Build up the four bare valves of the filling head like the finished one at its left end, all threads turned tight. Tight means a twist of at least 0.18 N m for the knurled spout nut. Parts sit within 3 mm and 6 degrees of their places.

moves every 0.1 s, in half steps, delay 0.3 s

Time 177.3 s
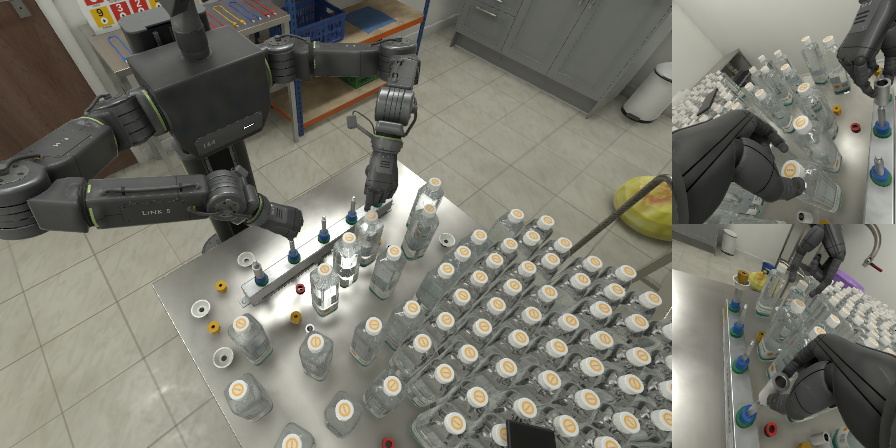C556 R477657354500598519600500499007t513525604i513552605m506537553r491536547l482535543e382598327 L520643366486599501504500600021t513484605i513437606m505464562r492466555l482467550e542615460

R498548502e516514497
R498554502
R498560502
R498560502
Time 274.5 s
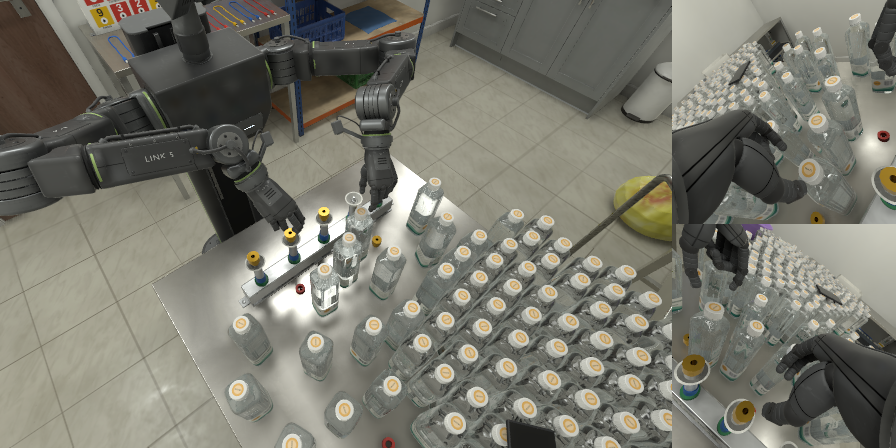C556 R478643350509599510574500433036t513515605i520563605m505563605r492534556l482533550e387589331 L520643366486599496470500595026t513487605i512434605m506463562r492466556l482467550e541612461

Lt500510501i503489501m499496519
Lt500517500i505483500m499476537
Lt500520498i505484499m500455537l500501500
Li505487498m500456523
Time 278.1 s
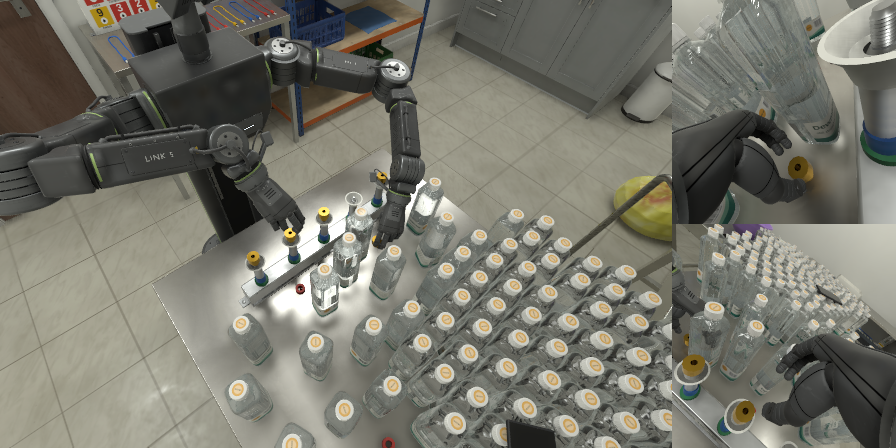C556 R478643350509599510574500433036t513515605i520563605m505563605r492534556l482533550e387589331 L534694373486599503518500598038t513486604i520436605m505436605r492466556l482467550e541634467

Lt500495500m500505500
L498502500t500496500i500504500m500505500
Lt500496500i500504500m500505500
Li500504500m500505500
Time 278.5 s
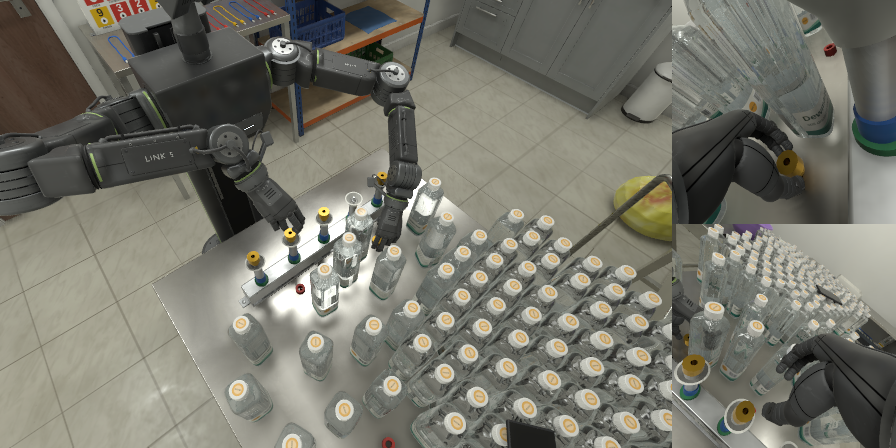C556 R478643350509599510574500433036t513515605i520563605m505563605r492534556l482533550e387589331 L533698373486599503519500598030t513482604i520440605m505440605r492466556l482467550e541637467

Lt500501500i500505500m500503500
Lt500498500i500501500m500501500
L498494500t500490498i499503499m500504498r500500498l500500499
L498470502t501482495i499505498m500506497l500500498
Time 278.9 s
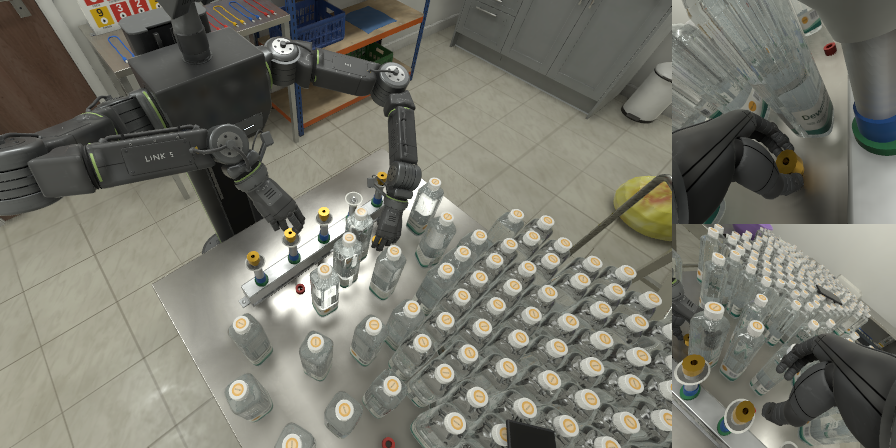C556 R478643350509599510574500433036t513515605i520563605m505563605r492534556l482533550e387589331 L533699373486599503519500598023t513479605i520444605m505444606r492466556l482467550e541637466

L498440500t502481494i499507497m500508496r500500497l501500498
L498402500500498500500i499509498m500509497l501499498
L496376500500494500500i499509498m500510497r500500498l501499498e507448511
L498360502500488500500r500500498e507438511
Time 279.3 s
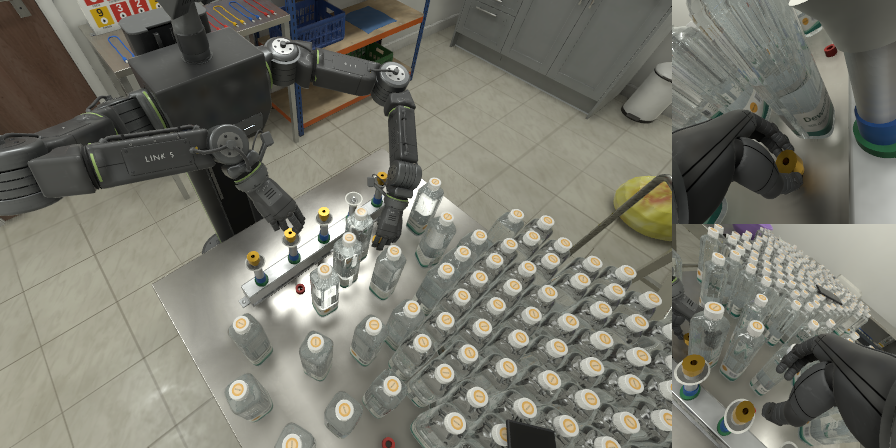C556 R478643350509599510574500433036t513515605i520563605m505563605r492534556l482533550e387589331 L534697373486599503518500598021t513478604i520444605m505444605r492466554l482467549e541637467

L496354502500482500500m499510496r500500498l500500498
L493354507500476500500
L485358511500472500500t501483495r500500498l500500498
L466372523500470500500
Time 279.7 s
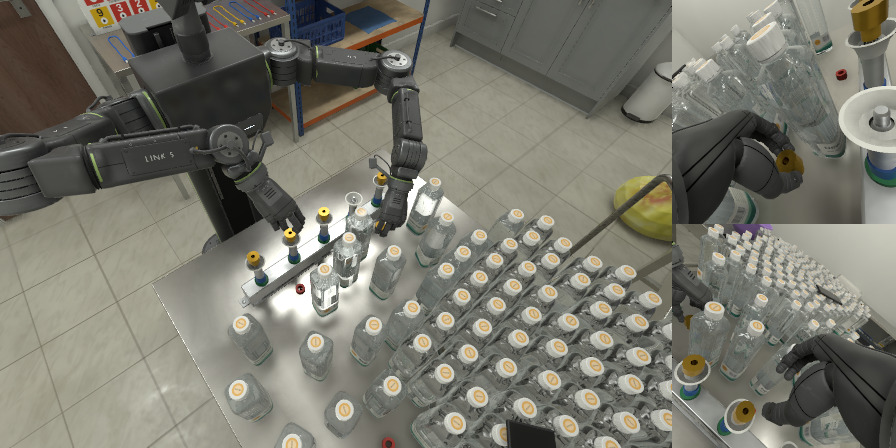C556 R478643350509599510574500433036t513515605i520563605m505563605r492534556l482533550e387589331 L533680373486599502516500599020t513477604i520445605m506444606r492466552l482466547e542629469

L447394539500470500500
L426442552500474500500r500499498l500499498
L415492561500476500500
L422530555500482502500
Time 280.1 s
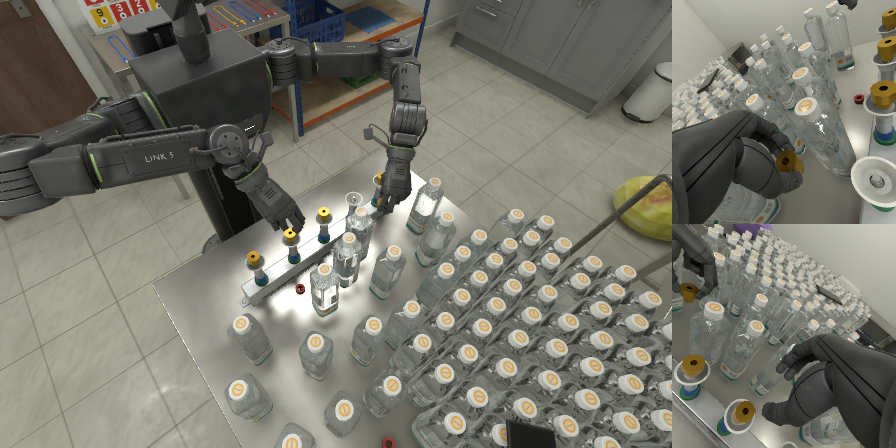C556 R478643350509599510574500433036t513515605i520563605m505563605r492534556l482533550e387589331 L531655375486599500499500600020t513477604i520445605m505445605r492466549l482466544e542620472

L441546543500488502500e494508529
L464536525r500499499
hold
L492506505
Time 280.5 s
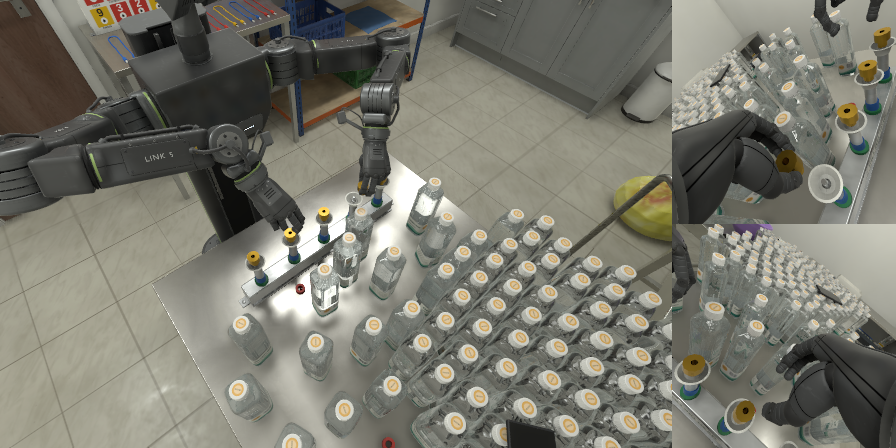C556 R478643350509599510574500433036t513515605i520563605m505563605r492534556l482533550e386589331 L519653384487599497486501599020t513477604i520445605m505445605r492465548l482465543e541618480

hold
hold
L498500500
L496504500
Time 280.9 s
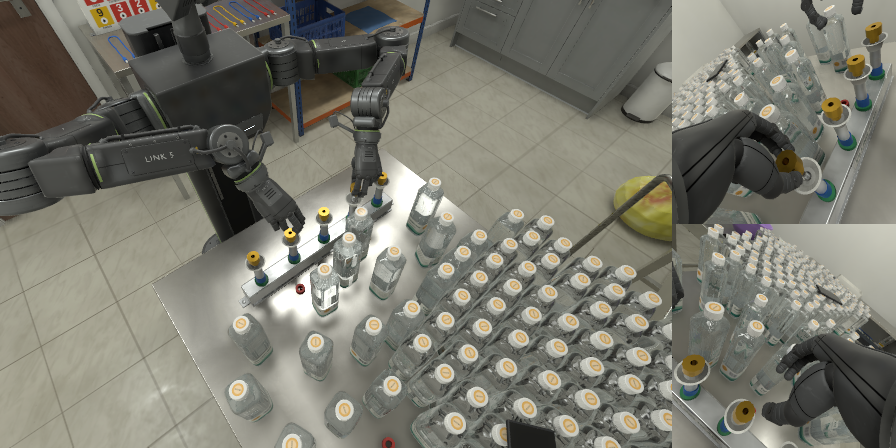C556 R478643350509599510574500433036t513515605i520563605m505563605r492534556l482533550e387589331 L516657386486599497484500599020t513478604i520445605m505445605r492465547l482465543e541619482

L496508500
L496512500
L496514500
L498514500
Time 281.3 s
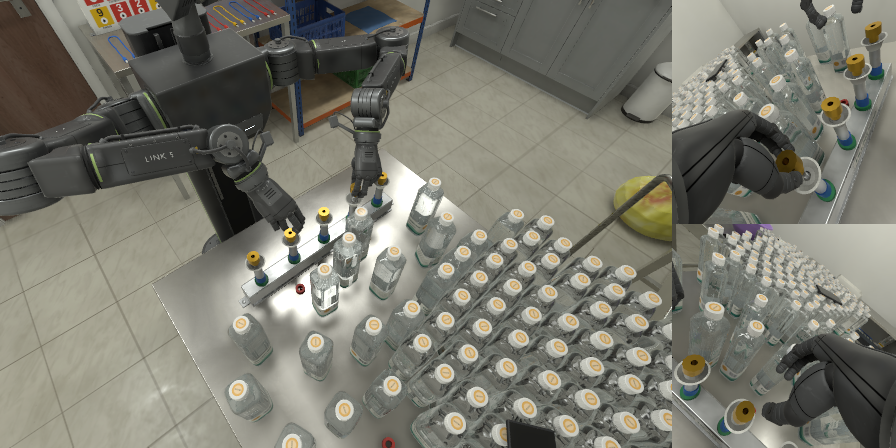C556 R478643350509599510574500433036t513515605i520563605m505563605r492534556l482533550e387589331 L516657386486599497484500599020t513477604i520445605m505445605r492465547l482465543e541619482

L498514500
L498514500
L498514500
L496512500
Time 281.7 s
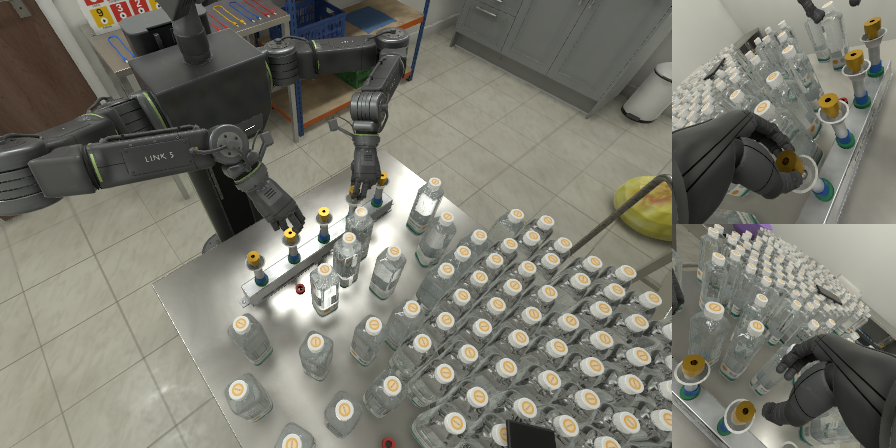C556 R478643350509599510574500433036t513515605i520563605m505563605r492534556l482533550e387589331 L515660386486599497484500599020t513477604i520445605m505445605r492465547l482465543e541620482

L498510500
L498506500
L498504500
hold
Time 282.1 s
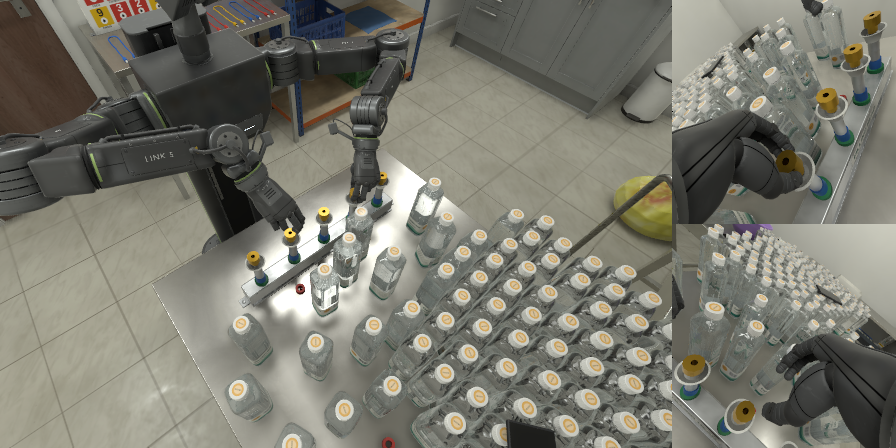C556 R478643350509599510574500433036t513515605i520563605m505563605r492534556l482533550e387589331 L515662386486599498484500599020t513478604i520445605m505445605r492465547l482465543e541621482

L498498500
hold
hold
hold
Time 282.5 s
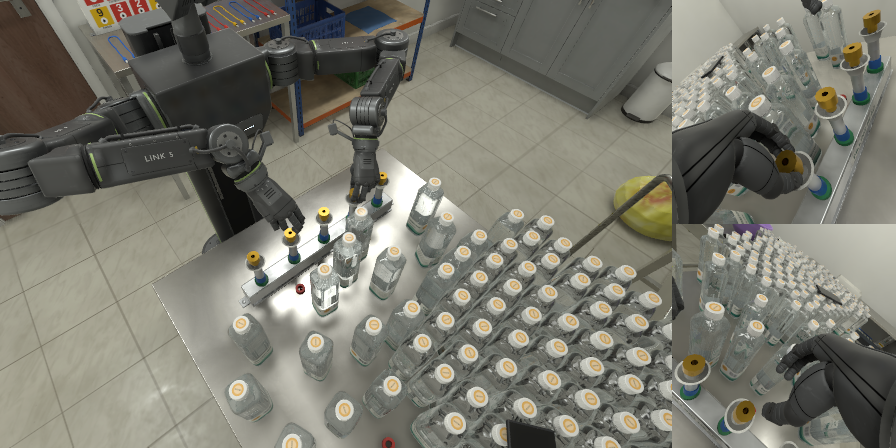C556 R478643350509599510574500433036t513515605i520563605m505563605r492534556l482533550e387589331 L515663386486599497484500599020t513478604i520446605m505446605r492465547l482465543e541621482

hold
hold
R496510504496468502500 L500498498500496500500t500487497i499505498m500506498
R497520508493436507500 L500498498502486500500t500496499i500502499m500502499
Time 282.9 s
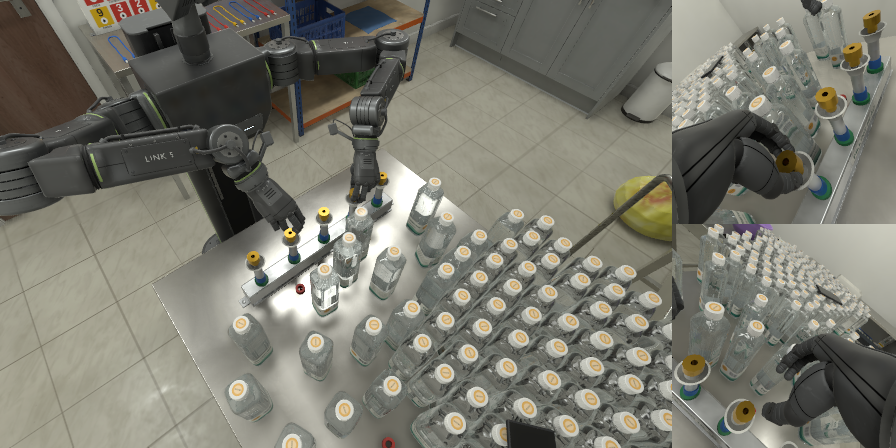C556 R478643350509599510574500433036t513515605i520563605m505563605r492534556l482533550e387589331 L515663386486599497484500599020t513478604i520446605m505446605r492465547l482465543e541621482

R497526510491408509500 L498498498506452498500t500501500i500499500m500499500
R499526510491398509500 L498498498512416495500t500501500i500498500m500499500
R499524510491398509500e497538486 L496498498514390495500t501501500i500498500m500498500e507458417
R499520510489398509500e509536487 L496498498516380495500t501502500i500497500m500498500e499412394
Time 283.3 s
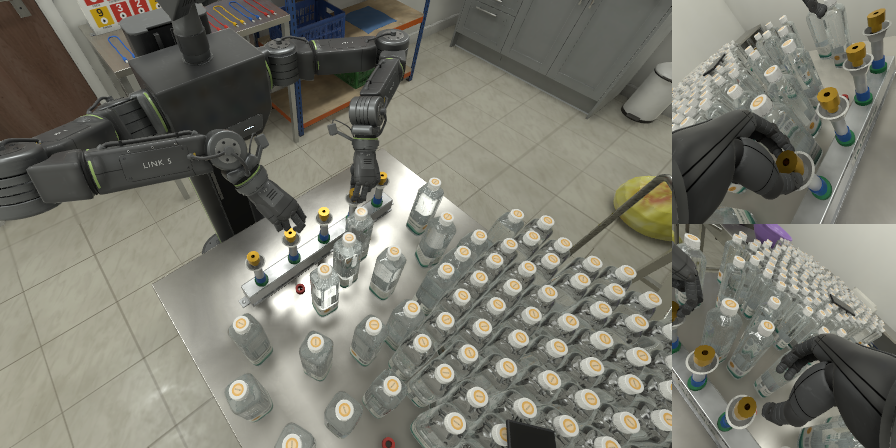C556 R477645351505599509586501449036t513515605i520563605m505563605r492534556l482533550e385591330 L515662386486599497480500598022t513480605i520446605m505445605r492465547l482465543e541621482

R497520510489398509500e521538488 L496498498516376497500t501506500i500493500m500494500r500500501l500500501e476350376
R497520510489396509500e533542487 L500496500518372500500t500505500m500494500r500501503l500501503e445316366
R495524512491396509500e543544490 L504496504518368502500t500503500i500495500m500495500r500502506e421318370
R495528514491398509500e550542494 L508494505518366504500l500502505e408348379
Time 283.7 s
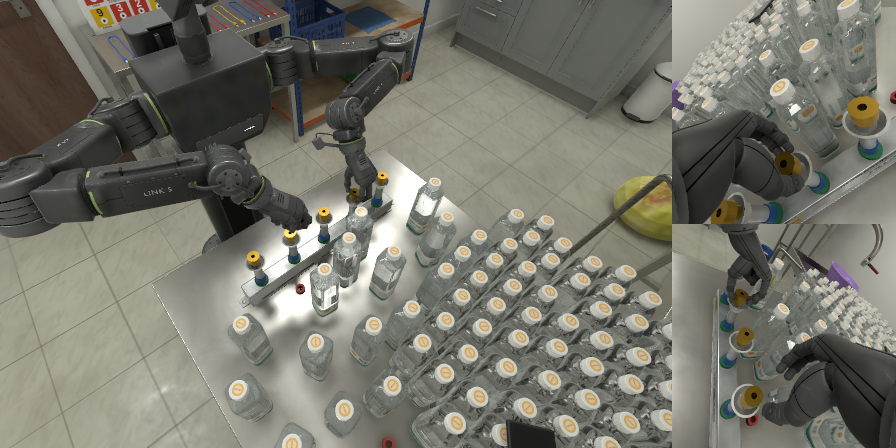C556 R477648352496600505600505497036t513515605i520563605m505563605r492534556l482533550e384598328 L515663386488599498436494577026t513481605i520443605m505443605r492465547l482465543e542616471

R497522512493424507500 L507494507514366503500l500500503e398376390
R499514508496454502500 L502494506508368501500r500499503e393396401
R498504504498482500500 L500494504504398500500r500500503l501501502e411426425
L498494502500438498500l501501502
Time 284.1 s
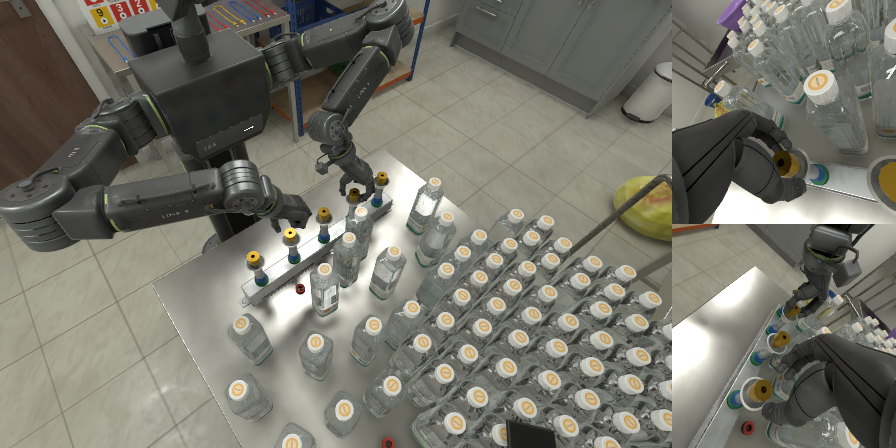C556 R477653354489599494582512557036t513515605i520563605m505563605r492534556l482533550e390604326 L515663385486599499401486507037t513486605i520437605m505437605r492467553l482467547e532589451

hold
hold
hold
hold
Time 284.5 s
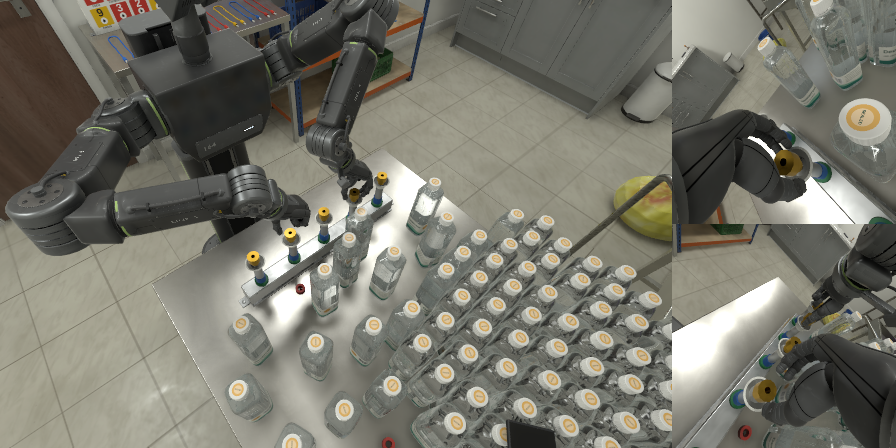C556 R476654354490599491573513567036t513515605i520563605m505563605r492534556l482533550e393606326 L515662386487599494411486457037t513486605i520437605m505436605r492466555l482467549e518575439

hold
R498512502498452500500 Le496496496
R496526504498404500500e554528503 L500498504
R498538504498364500500e579506513 Le492492497
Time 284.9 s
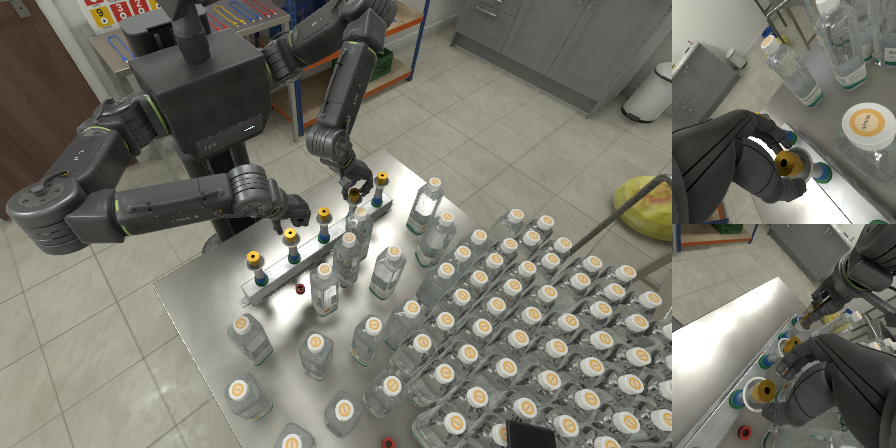C556 R477654354490599491573513567036t513515605i520563605m505563605r492534556l482533550e393606326 L515662386488599494412486454037t513486605i520437605m505436605r492467556l482467550e517574438

R498540504500348500500e593474528
R498532504500344500500e602430550
R496524504500352500500t500504500i500498500m500498501e609392575 Lt500497500i500502500m500503500
R496512502500390498500t500506500i500495500m500496501e586398573 L498498504500498500500t500495500i500504500m500505500
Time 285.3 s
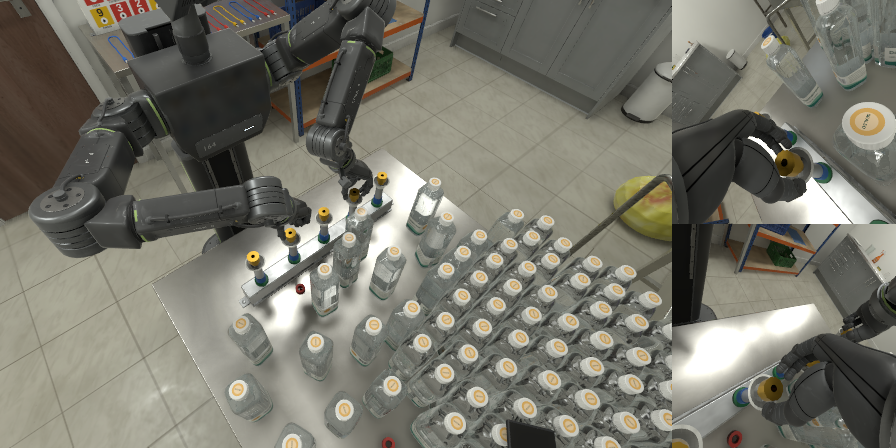C556 R476657354494599487542515590036t513515605i520563605m505563605r492534556l482533550e399609326 L515662386488599494412486454037t513486605i520437605m505436605r492467556l482467550e516573438

R498502500500436498500m500496500e555428556 L498498504500496500500t500495500i500504500
Rt500505500i500496500m500494500 Lt499495500i500504500m500505500
R498498498500490500500t500505500i500496500m500494500 L496500498500496500500t499496500i500504500m500505500
Rt500499500i500496500m500495500 Lt500498500i500504500m500505500
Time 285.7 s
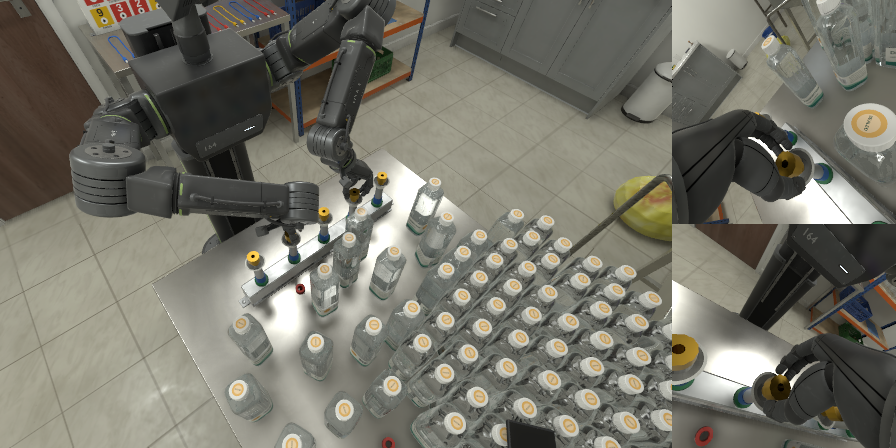C556 R476662355505599487463514592031t513517605i520561605m505561606r492534556l482533550e415595336 L516662386488599494412486454033t513483605i520438605m505439605r492467556l482467550e516573438

Rt500499500i500498500m500499500 Lt500501500i500504500m501500500
Rt501506498m500497498r500500499 Li500504501
Rt501512497i500496499m500495498r500500497l500500498 Lt500496499i500501500m500503499
R498500500500526500500t501515496i499494498m500493497 L498498500500526500500t501490498i499502499m499505498r500500498l500500499
